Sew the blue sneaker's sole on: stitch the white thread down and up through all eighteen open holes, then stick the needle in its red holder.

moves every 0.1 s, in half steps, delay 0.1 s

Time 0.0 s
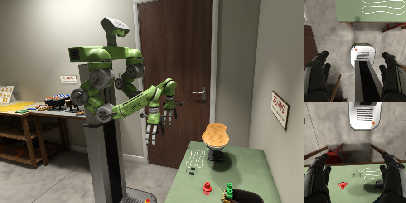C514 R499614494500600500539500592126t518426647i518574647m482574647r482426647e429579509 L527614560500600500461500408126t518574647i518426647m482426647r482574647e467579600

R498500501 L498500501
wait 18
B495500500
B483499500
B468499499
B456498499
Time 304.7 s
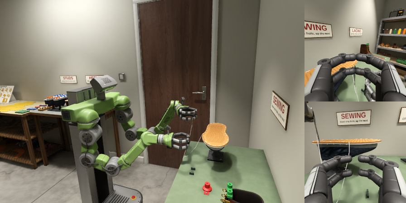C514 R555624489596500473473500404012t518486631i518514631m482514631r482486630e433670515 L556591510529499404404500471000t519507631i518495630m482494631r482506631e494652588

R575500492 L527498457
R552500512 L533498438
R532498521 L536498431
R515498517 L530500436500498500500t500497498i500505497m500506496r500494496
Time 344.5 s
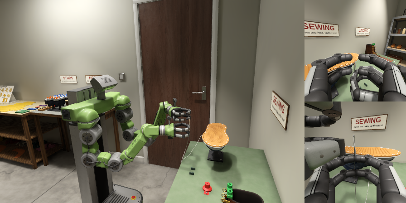C514 R551611505600500491491500400000t518493631i518505631m482506630r482494630e434665517 L547592511546500411411500454012t519514631i518486630m482486631r482514630e485660585

L496498502
hold
hold
hold
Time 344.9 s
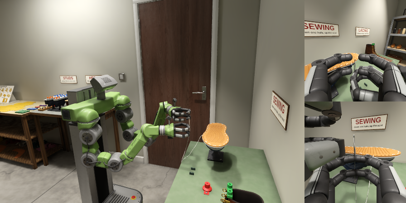C514 R551611505600500491491500400000t518493631i518505631m482506630r482494630e434665517 L546592512546500411411500454012t519514631i518486630m482486631r482514630e485660585

hold
hold
hold
hold
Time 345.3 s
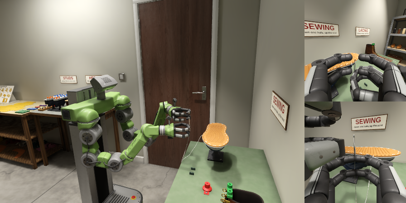C514 R551611505600500491491500400000t518493631i518505631m482506630r482494630e434665517 L546592512546500411411500454012t519514631i518486630m482486631r482514630e485660585

hold
hold
hold
hold
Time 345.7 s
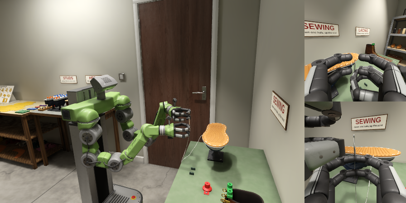C514 R551611505600500491491500400000t518493631i518505631m482506630r482494630e434665517 L546592512546500411411500454012t519514631i518486630m482486631r482514630e485660585

L503498492
L508498483
L512498473
L514498469
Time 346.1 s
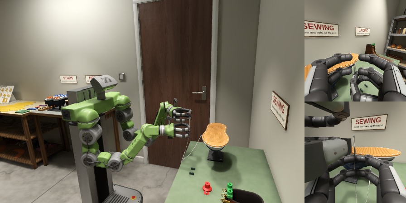C514 R551611505600500491491500400000t518493631i518505631m482506630r482494630e434665517 L548592508546500411411500454012t519514631i518486630m482486631r482514630e485658583

L511498475
L506500484t500498500i500503500m500503500r500497500
L502498495t500495500i500505500m500505500r500495500
Lm500505500
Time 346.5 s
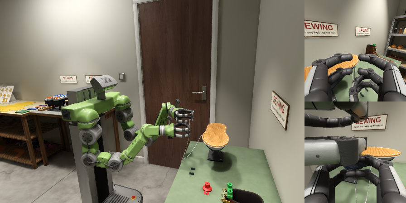C514 R551611505600500491491500400000t518493631i518505631m482506630r482494630e434665517 L550592504546500411411500454007t519511631i518488630m482488631r482512630e486657581

L498498501t500496500i500505500m500505500r500495500
Lt500496500i500505500m500505500r500495500
Lt500496500i500505500m500505500r500495500
Lt500496500i500505500m500501500r500499500
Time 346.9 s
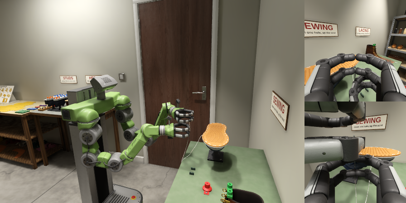C514 R551611505600500491491500400000t518493631i518505631m482506630r482494630e434665517 L550592504546500411411500454000t519507631i518493631m482493631r482507631e486657581

Lt500495499i500506499m500500499r500500499
L497498503t500494499i500506499r500500499
Lt500498498i500503498m500503499r500497499
Rt500503498i500496497m500496498r500504498 L497498503t500496496i500507495m500507497r500493497
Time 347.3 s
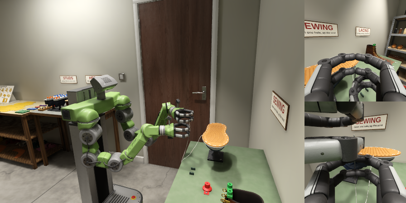C514 R551611505600500491491500400000t518493631i518505631m482506630r482494630e434665517 L550592504546500411411500454000t519505633i518493633m482493631r482507631e486657581

Rt500501499i500498499m500499499r500501499 Lt500495496i500508495m500507497r500493497
Rt500499500i500501500m500501500r500499500 L496500502t500495496i500508495
Rt500498500m500501500r500499500
Rt500497500i500503500m500502500r500498500
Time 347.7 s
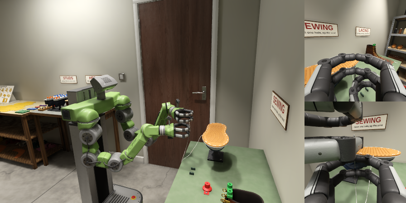C514 R551611505600500491491500400000t518492631i518506631m482508630r482493630e434665517 L550592505546500411411500454000t519505631i518494631m482494631r482507631e486657581

Rt500497500i500503500m500502500r500497500
Rt500495500i500508500m500505500r500494500
Rm500505500
Rr500496500
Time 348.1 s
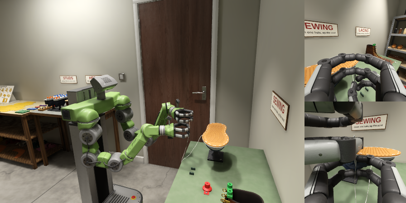C514 R551611505600500491491500400010t518487631i518513631m482512630r482488630e434665517 L550592505546500411411500454000t519505631i518494631m482494631r482507631e486657581

hold
R496498502
R487498501 L498498501
R478500499i500500499
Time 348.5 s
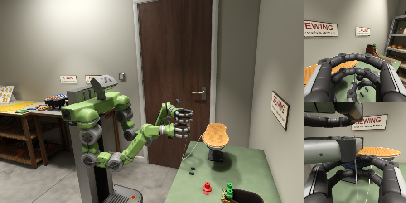C514 R550611505600500491491500400012t518486631i518514631m482514630r482486630e433665517 L550592505546500411411500454000t519505631i518494631m482494631r482507631e486657581

R462506493 L500496500
R450514481 L502496499
R453530455 L504498500
R469546433 L504498500
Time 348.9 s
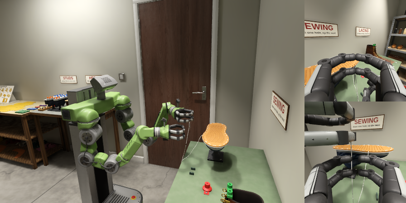C514 R541615501600500491491500400012t518486631i518514630m482514630r482486630e425669516 L551592505546500411411500454000t519505631i518494631m482494631r482507631e487657581

R502548422 L506496499
R536540424 L508496498
R571526434 L510496498
R591514449 L512496492
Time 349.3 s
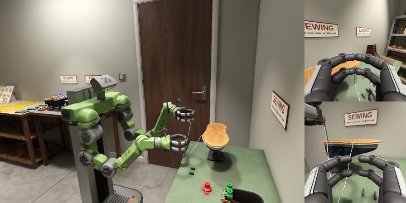C514 R550624483600500491491500400012t518486631i518514630m482514630r482486630e428671510 L553591504546500411411500454000t519505631i518494631m482494631r482507631e488656581

R587506473 L520496476
R573502495 L527496454
R550500512 L533498438
R529498520 L536500431
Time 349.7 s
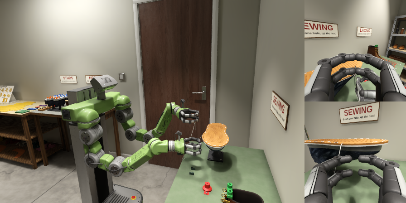C514 R564625482600500491491500400012t518486631i518514630m482514630r482486630e439666508 L560591493546500411411500454000t519505631i518494631m482494631r482507631e490652576

R513496518 L531500437
R505496511 L520502451
L510502469
L501502484
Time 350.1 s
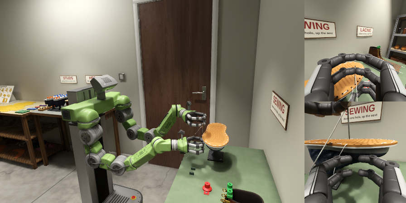C514 R566625484600500491491500400012t518486631i518514630m482514630r482486630e441665508 L565592483546500411411500454000t519505631i518494631m482494631r482507631e492647571

hold
L498500501
hold
hold
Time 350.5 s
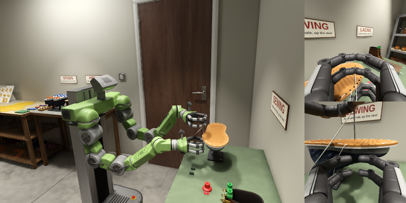C514 R566625484600500491491500400012t518486631i518514630m482514630r482486630e441665508 L565592483546500411411500454000t519505631i518494631m482494631r482507631e492647571

hold
hold
hold
hold
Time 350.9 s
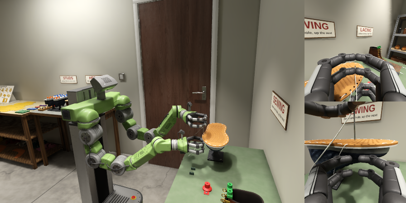C514 R566625484600500491491500400012t518486631i518514630m482514630r482486630e441665508 L565592483546500411411500454000t519505631i518494631m482494631r482507631e492647571

hold
hold
hold
hold
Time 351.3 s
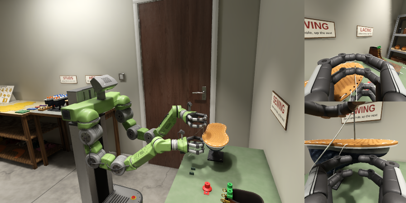C514 R566625484600500491491500400012t518486631i518514630m482514630r482486630e441665508 L565592483546500411411500454000t519505631i518494631m482494631r482507631e492647571

hold
hold
hold
hold
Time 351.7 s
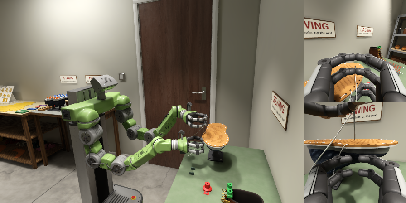C514 R566625484600500491491500400012t518486631i518514630m482514630r482486630e441665508 L565592483546500411411500454000t519505631i518494631m482494631r482507631e492647571

L498500501
L500504500
L501512502
R498500501e502498499 L499518503e500520500
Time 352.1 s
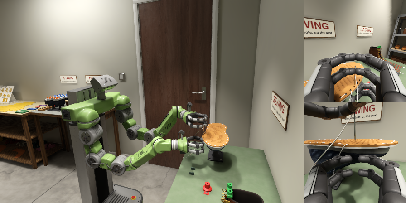C514 R566625484600500491491500400012t518486631i518514630m482514630r482486630e441665508 L565594483546500411411500454000t519505631i518494631m482494631r482507631e492648571

Re505506497 L499526503e500514500
Re505506497 L498532501e494526505
L498536501
L496536502
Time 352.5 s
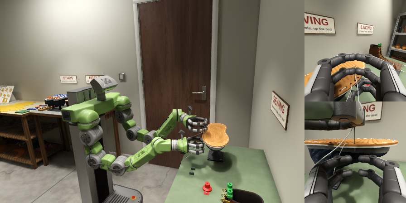C514 R566625484600500491491500400012t518486631i518514630m482514630r482486630e441666508 L565602483546500411411500454000t519505631i518494631m482494631r482507631e491653572

L496526502
L498518501
hold
hold
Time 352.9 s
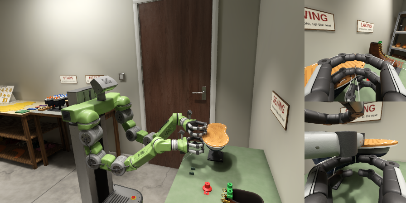C514 R566625484600500491491500400012t518486631i518514630m482514630r482486630e441666508 L565605483546500411411500454000t519505631i518494631m482494631r482507631e489656573

hold
hold
hold
hold
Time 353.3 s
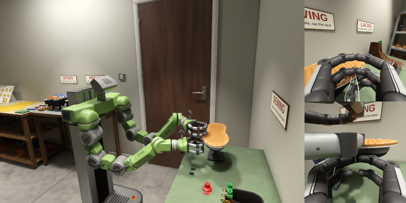C514 R566625484600500491491500400012t518486631i518514630m482514630r482486630e441666508 L565605483546500411411500454000t519505631i518494631m482494631r482507631e489656573

hold
hold
hold
hold
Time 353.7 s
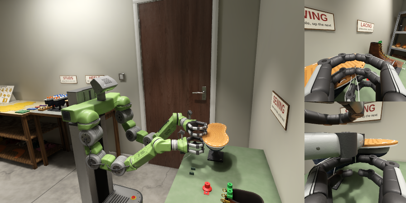C514 R566625484600500491491500400012t518486631i518514630m482514630r482486630e441666508 L565605483546500411411500454000t519505631i518494631m482494631r482507631e489656573

hold
Rt500502500i500498500m500498500r500502500
Rt500505500i500495500m500495500r500505500
hold
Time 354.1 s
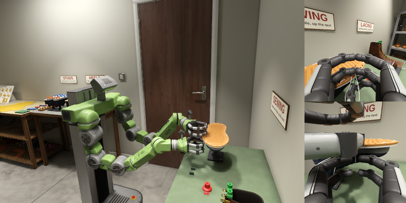C514 R566625484600500491491500400006t518489631i518511630m482511630r482489630e441666508 L565605483546500411411500454000t519505631i518494631m482494631r482507631e489656573

Rt500504500i500495500m500495500r500505500
Rt500504500i500495500m500495500r500505500
Ri500495500m500495500r500505500
Rt500504500i500495500m500495500r500505500
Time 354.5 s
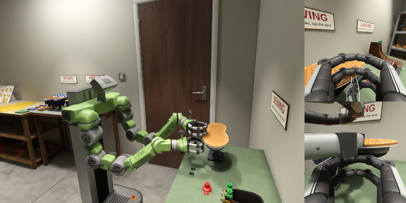C514 R566625484600500491491500400000t518493631i518507631m482507631r482493631e441666508 L565605483546500411411500454000t519505631i518494631m482494631r482506631e489656573

Rt500499500i500501500m500494500r500505500
Rm500494499r500506499
Rt500502499i500496498m500495497r500505497
Rt500505497i500492496m500493494r500507494
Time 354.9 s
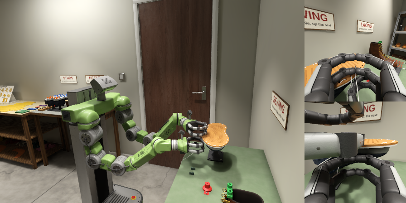C514 R566625484600500491491500400000t518493631i518507631m482506633r482494633e441666508 L565605483546500411411500454000t519505631i518494631m482494631r482506631e489656573

Ri500493497
R496498502t500504498
R495498503
hold
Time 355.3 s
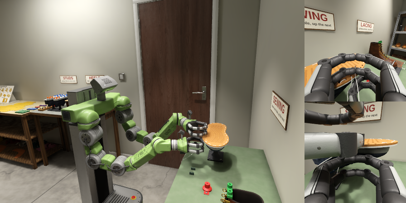C514 R565625484600500491491500400000t518494631i518506631m482505631r482494631e441666508 L565605483546500411411500454000t519505631i518494631m482494631r482506631e489656573

R496498502 Lt500498498i500504497m500503498r500497498
Lt500504499i500498499m500497499r500502499
Lt500508499i500493499m500493499r500507499
Li500492500m500492500r500508500
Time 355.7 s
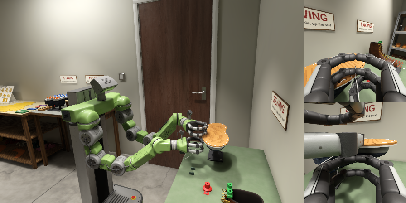C514 R565625484600500491491500400000t518494631i518506631m482505631r482494631e440666508 L565605483546500411411500454001t519510631i518492630m482491630r482509630e489656573

hold
hold
Li500499500m500499500r500501500
Lt500502500i500499500m500499500r500501500
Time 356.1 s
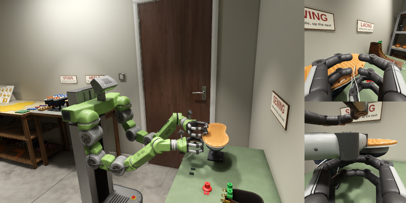C514 R565625484600500491491500400000t518494631i518506631m482505631r482494631e440666508 L565605483546500411411500454012t519514630i518486631m482486630r482514631e489656573

R498500501 L495498509t500505500i500495500m500495500r500505500
R498502501 L490498518
R498512501 L483498534
R498524501 L475498551r500501500
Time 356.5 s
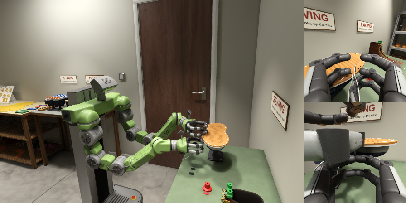C514 R565626484600500491491500400000t518494631i518506631m482505631r482494631e440667508 L563605487546500411411500454021t519518630i518482631m482481630r482519631e488658575

R496538502 L467500568
R491544500 L463498578t500496500i500503500m500502500r500498500
R476536491494500501500 L465498578t500498500i500502499m500501500
R460526479486498502500 L469498571500500500500t500497499i500505498m500504498r500496498
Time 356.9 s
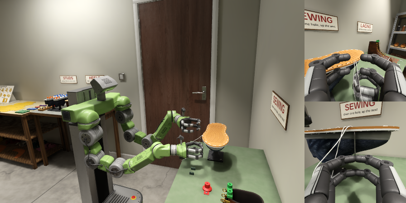C514 R563635483600500491491498400000t518494631i518506631m482505631r482494631e436671509 L556605502547500412412500453017t519516630i518483631m482482630r482518631e485664583

R440508459466496502500 L476502548500498500500t500498500i500503500m500504500r500496500
R428490445443496504500 L480506523500494500500t500500499i500502499m500502499r500498499
R423476432419494506500 L480518500500488500500t500501501i500500501m500500501r500500501
R422468426406492506500 L478528486500480500500t500501500i500501500m500501500r500499500
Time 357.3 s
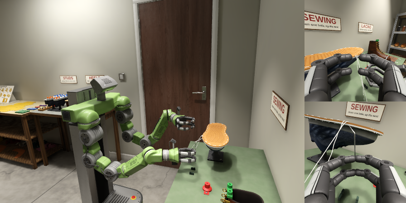C514 R547633470600500495496451413000t518494631i518506631m482505631r482494631e428676505 L551608508553500415415500447014t519516630i518485630m482485630r482515630e480669586

R423464423399492505500 L476534476500476500500t500498499i500504498m500504498r500496498
R423464423397492501500 L472538473500472500500t500499500i500501500m500501500r500499500
R425464429397490501500 L470540474500470500500t500498499i500503499m500503499r500497499
R434466438399490500500 L470540474500470500500t500500501i500500501m500499501r500501501
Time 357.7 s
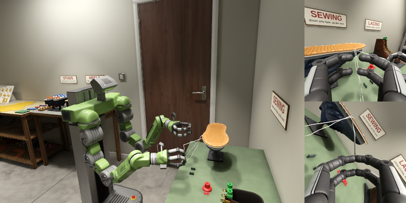C514 R531626454600500501500404470000t518494631i518506631m482505631r482494631e426676495 L546617503569500428428500431010t519514629i518488629m482487629r482512629e469675582

R456470465399484496500 L470540474500470500500i500498501m500499501
R481476498402476492500 L471540476500472500500t500500501r500502501
R508478532402470488500 L473540475500472500500
R527482554404466482500 L474538477500470500500
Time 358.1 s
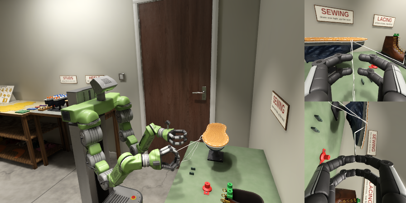C514 R528621456598500520491409541000t518494631i518506631m482505631r482494631e428674486 L540626497582500443443499418012t519514630i518486630m482486630r482514630e459679579

R534484564407464474500 L474538477502470499500
R534482566409462469500 L473540475502470499500
R534482566411462464500 L475534470499472498500
R534484564415464460500 L479528463499478498500
